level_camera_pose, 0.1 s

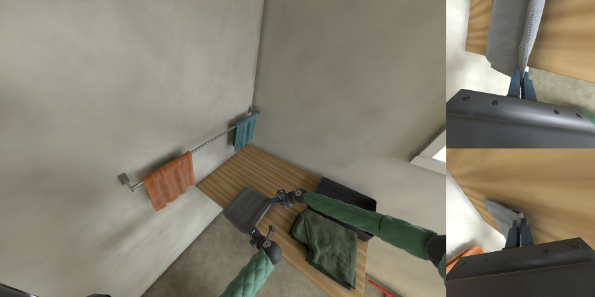R 319 896 579, -66 69 30, 53 71 -46, 5. L 150 898 386, -28 66 70, 53 71 -46, 5. Base. Head 9 37. Camera 1706, 0 61 79, 100 0 0
R580724395434569530553571454005 L538724346472566570553571454005 B500500500 E500500

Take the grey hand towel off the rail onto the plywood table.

R580724395434569529553571454020 L538724346472566569553571454020
